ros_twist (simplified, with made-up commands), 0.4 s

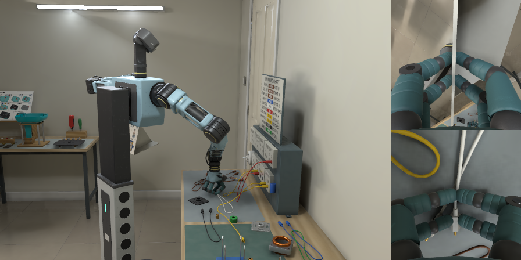R 329 -267 -4, 0 -4 -100, -100 -1 1, 0, tips 19 -6 110, 19 7 110, -19 10 108, -19 -11 108. L 247 519 360, -25 0 -97, 97 0 -25, 0, tips 19 4 129, 19 -9 129, -19 -9 130, -19 3 129. Base. Camera -796 -1581 713, 59 78 -21, 80 -60 1

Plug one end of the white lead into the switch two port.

right_twist: {linear: {x: 0.000, y: 0.000, z: 0.107}, angular: {x: 0.00, y: 0.00, z: 0.00}}
right_gripper: {position: 0.000}
right_thumb: {thumb_x: 0.000, thumb_y: 0.000, thumb_z: 0.000}
right_index: {index_x: 0.000, index_y: -0.002, index_z: -0.002}
right_middle: {middle_x: 0.000, middle_y: 0.000, middle_z: 0.000}
right_ring: {ring_x: 0.000, ring_y: 0.000, ring_z: 0.000}
left_twist: {linear: {x: 0.000, y: 0.000, z: 0.000}, angular: {x: 0.00, y: 0.00, z: 0.00}}
left_gripper: {position: 0.000}
left_thumb: {thumb_x: 0.000, thumb_y: 0.000, thumb_z: 0.000}
left_index: {index_x: 0.000, index_y: 0.000, index_z: 0.000}
left_middle: {middle_x: 0.000, middle_y: 0.000, middle_z: 0.000}
left_ring: {ring_x: 0.000, ring_y: 0.000, ring_z: 0.000}
cmd_vel: {linear: {x: 0.000, y: 0.000}, angular: {z: 0.000}}
